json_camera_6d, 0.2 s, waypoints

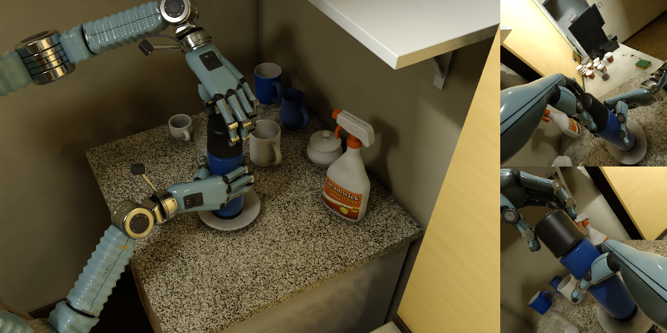R -59 -11 1174, 8 -56 82, 100 1 -9, 66, tips 16 43 128, 25 125 128, 7 127 127, -11 132 123, -28 151 107. L -57 -83 1077, 1 71 71, -58 -57 58, 73, tips 18 -47 129, 24 -136 128, 6 -136 128, -12 -131 122, -27 -134 106. Camera 956, -1 -71 -70
{"right": {"position": [-0.059, -0.011, 1.174], "rotation": [-0.045, -0.829, -0.558, 0.996, 0.008, -0.092], "gripper": 0.066, "thumb": [0.016, 0.043, 0.128], "index": [0.025, 0.125, 0.128], "middle": [0.007, 0.127, 0.127], "ring": [-0.011, 0.132, 0.123], "little": [-0.028, 0.151, 0.107]}, "left": {"position": [-0.057, -0.083, 1.077], "rotation": [-0.812, 0.420, -0.405, -0.584, -0.567, 0.581], "gripper": 0.073, "thumb": [0.018, -0.047, 0.129], "index": [0.024, -0.136, 0.128], "middle": [0.006, -0.136, 0.128], "ring": [-0.012, -0.131, 0.122], "little": [-0.027, -0.134, 0.106]}}

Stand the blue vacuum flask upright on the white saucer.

{"right": {"position": [-0.060, -0.010, 1.174], "rotation": [-0.053, -0.824, -0.565, 0.998, -0.020, -0.064], "gripper": 0.052, "thumb": [0.015, 0.052, 0.129], "index": [0.025, 0.114, 0.127], "middle": [0.006, 0.120, 0.126], "ring": [-0.010, 0.130, 0.123], "little": [-0.028, 0.152, 0.107]}, "left": {"position": [-0.059, -0.081, 1.077], "rotation": [-0.829, 0.403, -0.389, -0.560, -0.578, 0.594], "gripper": 0.058, "thumb": [0.014, -0.060, 0.128], "index": [0.024, -0.121, 0.129], "middle": [0.007, -0.128, 0.128], "ring": [-0.012, -0.131, 0.123], "little": [-0.027, -0.134, 0.106]}}
